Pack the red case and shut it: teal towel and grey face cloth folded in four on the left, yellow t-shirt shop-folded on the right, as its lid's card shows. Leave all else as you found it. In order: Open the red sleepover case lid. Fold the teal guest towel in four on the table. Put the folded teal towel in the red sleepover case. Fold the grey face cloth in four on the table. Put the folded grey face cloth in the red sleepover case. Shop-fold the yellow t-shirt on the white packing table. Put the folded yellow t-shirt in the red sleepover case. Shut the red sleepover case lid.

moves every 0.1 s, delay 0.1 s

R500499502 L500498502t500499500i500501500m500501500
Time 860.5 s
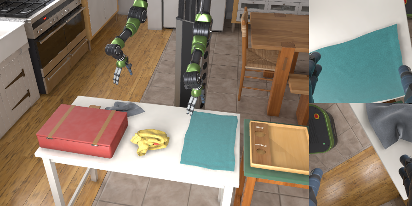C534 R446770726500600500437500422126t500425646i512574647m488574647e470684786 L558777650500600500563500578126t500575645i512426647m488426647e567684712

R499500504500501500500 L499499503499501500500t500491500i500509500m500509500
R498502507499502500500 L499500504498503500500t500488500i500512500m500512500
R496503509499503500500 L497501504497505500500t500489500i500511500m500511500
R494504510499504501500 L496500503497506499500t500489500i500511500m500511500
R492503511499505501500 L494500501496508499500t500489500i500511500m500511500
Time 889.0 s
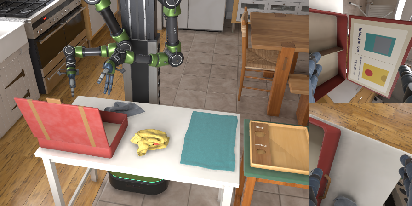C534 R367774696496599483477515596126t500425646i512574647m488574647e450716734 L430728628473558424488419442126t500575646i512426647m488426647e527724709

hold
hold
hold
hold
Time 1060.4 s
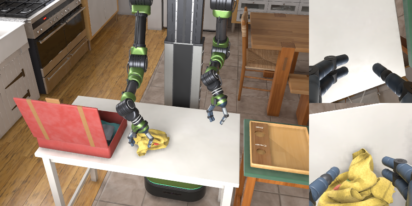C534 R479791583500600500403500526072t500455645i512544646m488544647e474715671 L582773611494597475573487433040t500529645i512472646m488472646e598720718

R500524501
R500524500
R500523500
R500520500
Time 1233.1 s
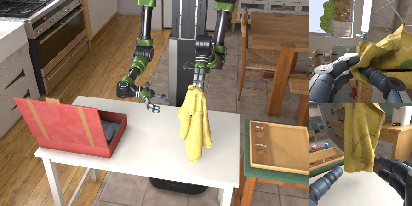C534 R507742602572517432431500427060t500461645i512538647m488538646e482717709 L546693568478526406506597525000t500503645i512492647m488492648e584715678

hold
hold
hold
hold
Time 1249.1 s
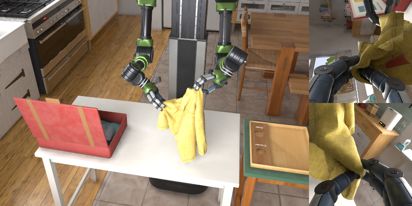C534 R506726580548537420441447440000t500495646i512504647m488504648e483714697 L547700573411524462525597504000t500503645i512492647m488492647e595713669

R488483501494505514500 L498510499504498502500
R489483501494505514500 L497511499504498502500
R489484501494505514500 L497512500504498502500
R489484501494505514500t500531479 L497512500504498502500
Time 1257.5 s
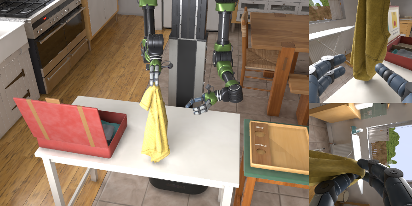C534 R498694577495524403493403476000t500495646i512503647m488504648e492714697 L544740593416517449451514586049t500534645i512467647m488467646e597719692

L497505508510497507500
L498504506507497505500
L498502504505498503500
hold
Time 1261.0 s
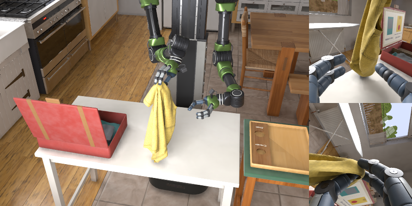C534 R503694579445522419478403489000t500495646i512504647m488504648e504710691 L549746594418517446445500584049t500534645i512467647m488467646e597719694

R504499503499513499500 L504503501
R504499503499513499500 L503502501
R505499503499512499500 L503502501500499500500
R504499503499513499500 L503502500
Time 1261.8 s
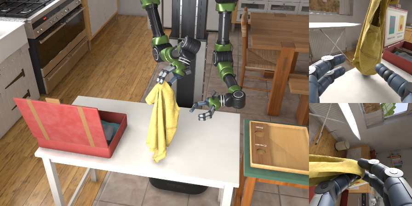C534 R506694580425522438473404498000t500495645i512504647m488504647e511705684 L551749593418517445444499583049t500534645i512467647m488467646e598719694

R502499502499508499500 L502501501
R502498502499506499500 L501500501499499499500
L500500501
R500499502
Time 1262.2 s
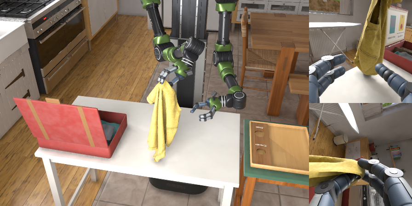C534 R507693581421522443473404501000t500495646i512504647m488504647e512703682 L552749593419517444444500583049t500534645i512467647m488467646e598719693

L500499501500500500500
hold
L500499501
hold
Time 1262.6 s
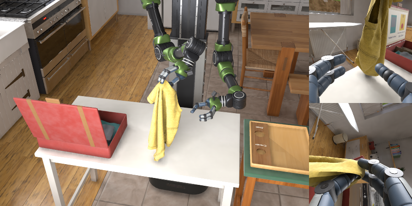C534 R507693581420522445472404502000t500495646i512504647m488504647e513703682 L552749593419517444443500582049t500534645i512467647m488467646e598719694

hold
hold
hold
hold
hold
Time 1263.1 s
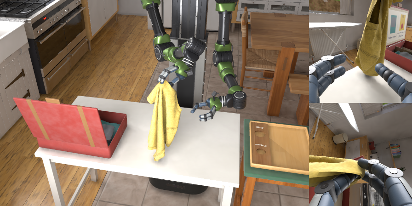C534 R507693581420522445472404502000t500495646i512504647m488504647e513703682 L552749593419517444443500582049t500534645i512467647m488467646e598719694

hold
hold
hold
R499500502
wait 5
R498499501500499500500
R498499501500497500500 L498499501
R498499500500495501500 L497499501500501500500
R498499499500493501500
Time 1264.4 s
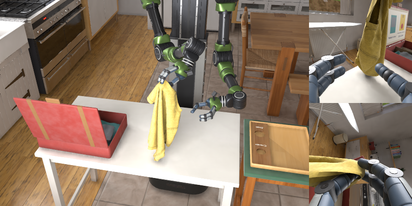C534 R507694581420522444472404501000t500495646i512504647m488504647e513703682 L552749593419517444443500582049t500534645i512467647m488467646e598719694

R498499498501490501500 L496500501500502500500
R498499497501488502500 L496500501500503500500
R498499497501486502500 L495500501
R498500497501486502500 L495500501500503500500
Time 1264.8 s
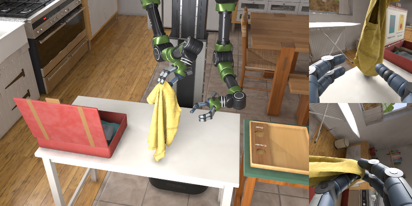C534 R507694580425522437473404498000t500495646i512504647m488504647e511705684 L551750593418517445445500583049t500534645i512467647m488467646e598719693

R497499497501485502500 L495500501500503500500
R498499497501485502500 L495500501500503500500
R498499496501485502500 L496499501500503500500
R498499496501485502500 L496500501500503499500
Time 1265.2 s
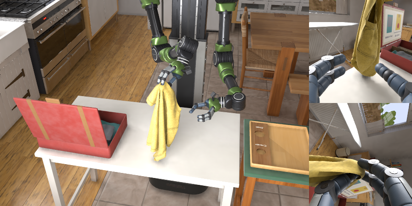C534 R506694578435521427476403493000t500495646i512504647m488504647e508707687 L550750593416517448447500585049t500534645i512467647m488467646e598719691

R497499496501486502500 L496500501500503499500
R497500497501486502500 L495500501500503500500
R498500496501485502500 L495499501500503500500
R497499496501485502500 L495499501
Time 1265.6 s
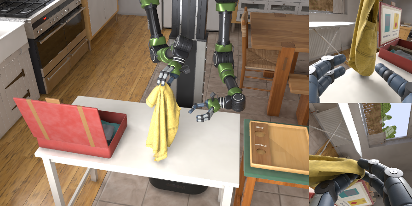C534 R506694576447521418480403488000t500495645i512504647m488504648e505709689 L549750593415517451450500587049t500534645i512467647m488467646e598719689

R498499496501485502500 L496499501499503500500
R498499497500485502500 L496500501
R497499497500485502500 L496500501500503500500
R498499496501485501500 L496500501500503500500
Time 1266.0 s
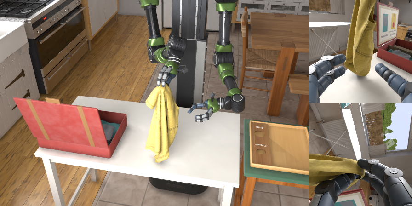C534 R506694574460521411484403484000t500495645i512503646m488504648e502710691 L548750593413517453452500588049t500534645i512467647m488467646e598718687

R497499496501485502500 L495499501500503500500
R498499496501485502500 L495499501500503500500
R497499496501485502500 L495499501500503500500
R498499496501485502500 L496500501
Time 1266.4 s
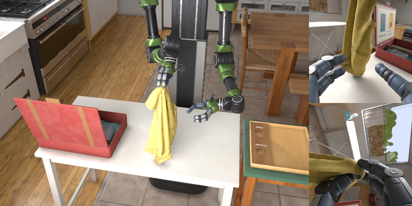C534 R506694573474521406488402481000t500495645i512503646m488504648e499711692 L546750593412517456455500589049t500534645i512467647m488467646e598718686

R497499496501485502500 L496500501500503500500
R498499496501485502500 L496500501
R497499495501486502500 L496500501500503499500
R498499495501486502500 L495500501500503499500
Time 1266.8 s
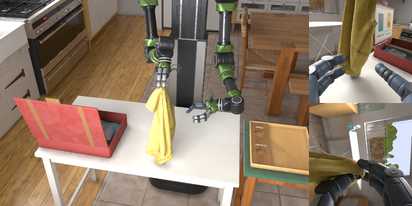C534 R506694571488522403494403478000t500495645i512503646m488504648e497712692 L545750593411517458458500591049t500534645i512467647m488467646e598718684

R497499495501486502500 L495500501500503500500
R498499496501485501500 L495499501500503500500
R497499496501486501500 L496499500500503500500
R498499497501488501500 L497499500
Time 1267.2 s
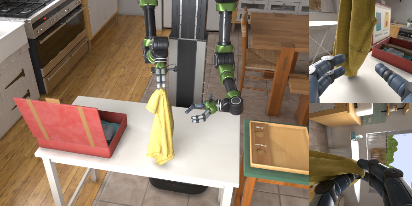C534 R505694569502523403499403477000t500495645i512503646m488504648e494711691 L544751593410517461460500592049t500534645i512467647m488467646e597717682

R498499498500491501500 L498500501
R499499499500493501500 L498500501500501500500
hold
hold
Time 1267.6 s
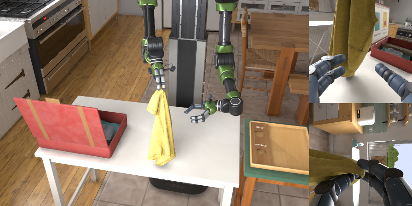C534 R505694568514524404503403476000t500495645i512503646m488504648e492711689 L543751593409517463462500593049t500534645i512467647m488467646e597717680

hold
R500499501
hold
hold
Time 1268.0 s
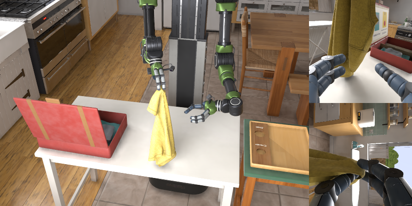C534 R505694567515524404503403476000t500495645i512503646m488504648e492711689 L543751593409517463463500593049t500534645i512467647m488467646e597717680

hold
hold
hold
hold
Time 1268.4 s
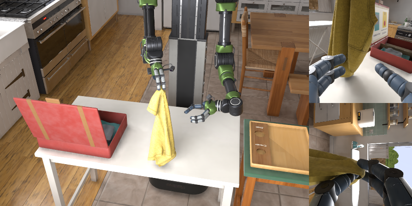C534 R505694567515524404503403476000t500495645i512503646m488504648e492711689 L543751593409517463463500593049t500534645i512467647m488467646e597717680

hold
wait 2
L495500501500499499500t500507500i500494500m500494500
L490501501500496499500
L483503501500494499500
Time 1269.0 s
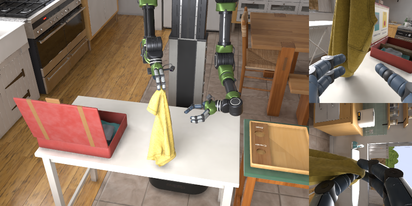C534 R505694567515524404503403476000t500495645i512503646m488504648e492711689 L542751593409518463462500593055t500537645i512464647m488464646e597717681

L479504500500492499500
L477504500500491498500
L476503499500490498500
L478503500501491498500
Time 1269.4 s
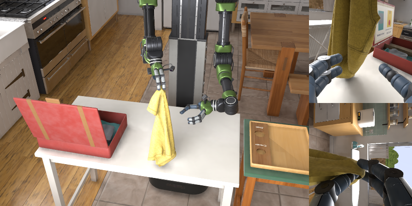C534 R505694567515524404503403476000t500495645i512503646m488504648e492711689 L537752592412519457456500590062t500540645i512461647m488462646e596718684

L481503500501492499500
hold
L493501501
hold
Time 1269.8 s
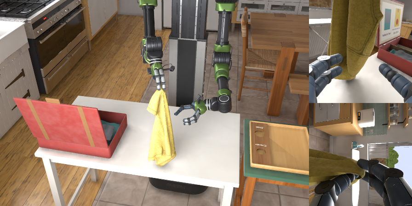C534 R505694567515524404503403476000t500495645i512503646m488504648e492711689 L531753592416521450448500586062t500540645i512461647m488461646e595719688

hold
hold
hold
L496500499
L492502497
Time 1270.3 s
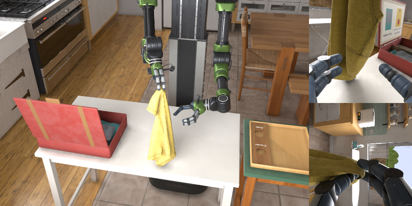C534 R505694567515524404503403476000t500495645i512503646m488504648e492711689 L531753592417521449448500585062t500540645i512461647m488461646e595719688

L486503493
L482505489
L479505487
L477505486
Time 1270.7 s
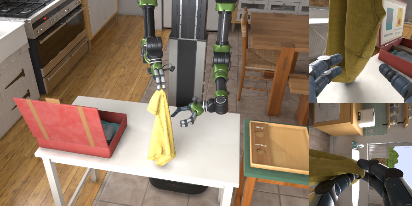C534 R505694567515524404503403476000t500495645i512503646m488504648e492711689 L526755588417521449448500585062t500540645i512461647m488461646e593718684

L476505486
L476506486
L476506487500499500500
L477505487
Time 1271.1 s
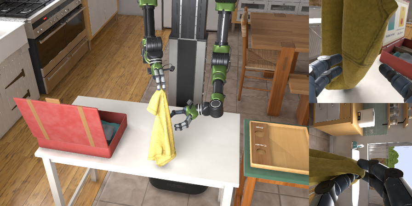C534 R505694567515524404503403476000t500495645i512503646m488504648e492711689 L520757584417521449448500585062t500540645i512461647m488461646e591716679

L480505489
L484503491
L490502495
hold
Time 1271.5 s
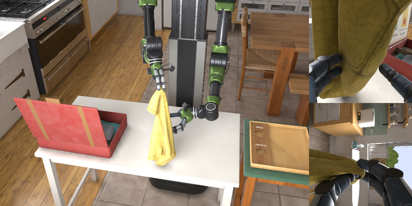C534 R505694567515524404503403476000t500495645i512503646m488504648e492711689 L513758581417520448447500585062t500540645i512461647m488461646e589714673

hold
hold
hold
hold
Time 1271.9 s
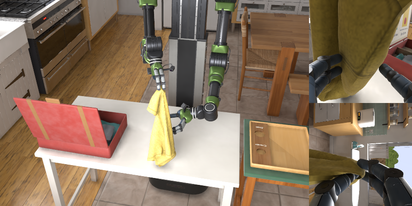C534 R505694567515524404503403476000t500495645i512503646m488504648e492711689 L513758580417521448447500585062t500540645i512461647m488461646e588714672

hold
hold
hold
hold
hold
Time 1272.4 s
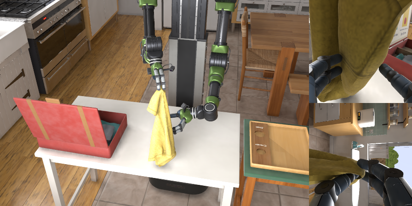C534 R505694567515524404503403476000t500495645i512503646m488504648e492711689 L513758580417521448447500585062t500540645i512461647m488461646e588714672

hold
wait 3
Lt500495500i500505500m500505500
hold
Lt500495500i500505500m500505500
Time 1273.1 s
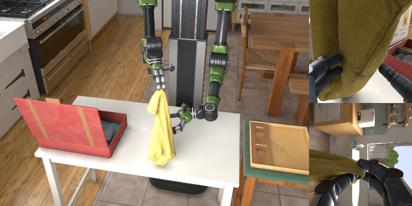C534 R505694567515524404503403476000t500495645i512503646m488504648e492711689 L513758580417521448447500585058t500538645i512463647m488463646e588714672

Lt500495500i500505500m500505500
Lt500495500i500505500m500505500
Lt500496500i500505500m500505500
Lt500495500i500505500m500505500
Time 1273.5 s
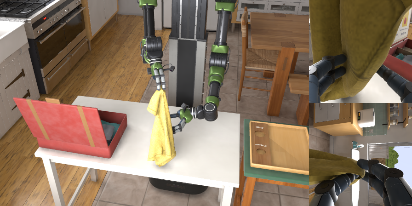C534 R505694567515524404503403476000t500495645i512503646m488504648e492711689 L513758580417521448447500585046t500532645i512469647m488469646e588714672

Lt500496500i500505500m500505500
Lt500496500i500505500m500505500
Lt500496500i500505500m500505500
Lt500496500i500505500m500505500
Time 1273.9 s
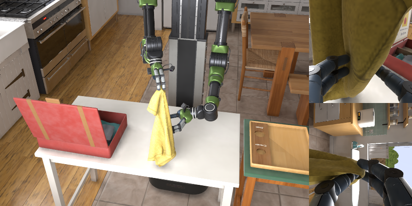C534 R505694567515524404503403476000t500495645i512503646m488504648e492711689 L513758580417521448447500585034t500527645i512476647m488476646e588714672

Lt500496500i500505500m500505500
Lt500496500i500505500m500505500
Lt500496500i500505500m500505500
Lt500496500i500505500m500505500
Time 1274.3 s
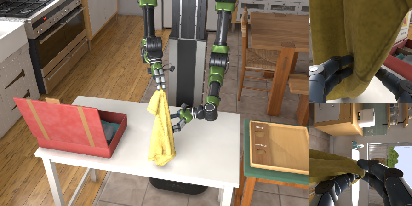C534 R505694567515524404503403476000t500495645i512503646m488504648e492711689 L513758580417521448447500585025t500522645i512481647m488481646e588714672

Lt500496500i500505500m500505500
Lt500496500i500505500m500505500
Lt500496500i500505500m500505500
Lt500496500i500505500m500505500
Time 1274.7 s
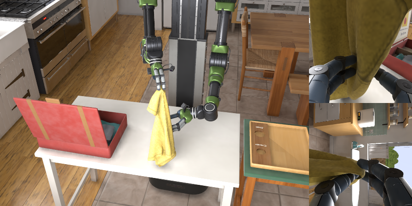C534 R505694567515524404503403476000t500495645i512503646m488504648e492711689 L513758580417521448447500585014t500518645i512486647m488487647e588714672

Lt500496500i500505500m500505500
Lt500496500i500506500m500505500
Lt500496500i500506500m500505500
Lt500496500i500506500m500505500
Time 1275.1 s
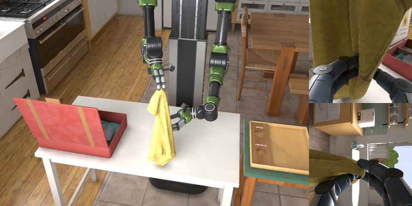C534 R505694567515524404503403476000t500495645i512503646m488504648e492711689 L513758580417521448447500585002t500512645i512493647m488493647e588714672

Lt500496501i500506500m500505500
Lt500496501m500505500
Lt500494500i500504499m500505500
Lt500492499
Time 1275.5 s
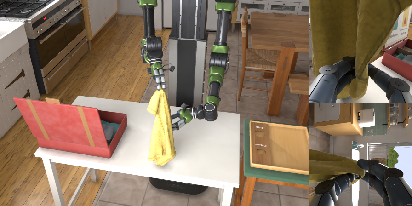C534 R505694567515524404503403476000t500495645i512503646m488504648e492711689 L513758580417521448447500585000t500510647i512496648m488496648e588714672

Lt500488494i500510495m500510495
Lt500477487i500519490m500520490
Lt500468478i500527484m500528483
Lt500467478i500527484
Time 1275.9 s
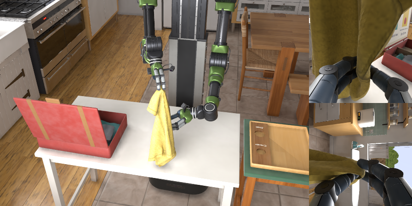C534 R505694567515524404503403476000t500495645i512503646m488504648e492711689 L513758580417521448447500585000t500508646i512497647m488497648e588714672

Lt500468479
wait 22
R499499502 L502498501499500499500
R498499502 L506497501498500498500
R496499503 L510496501497499496500
R495499504 L515495502496499495500
